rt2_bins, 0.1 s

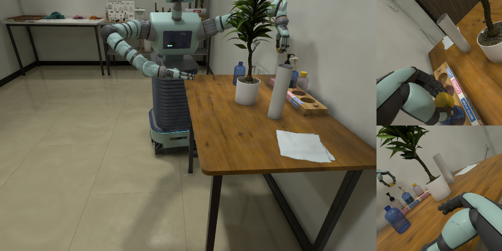R 607 -24 804, -33 92 -21, 94 34 0, 80, tips 13 -7 104, 18 84 106, 4 86 105. L 708 414 938, 1 0 -100, -100 -1 -1, 21, tips 13 -22 104, 20 -55 105, 5 -55 105. Base. Camera 1770 -298 1180, -84 20 -49, 22 97 2

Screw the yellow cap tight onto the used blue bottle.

0 128 128 128 128 128 128 3 128 128 128 128 128 128 128 128 128 130 117 128 129 128 124 236 128 128 128 128 128 128 128 128 128 131 128 132
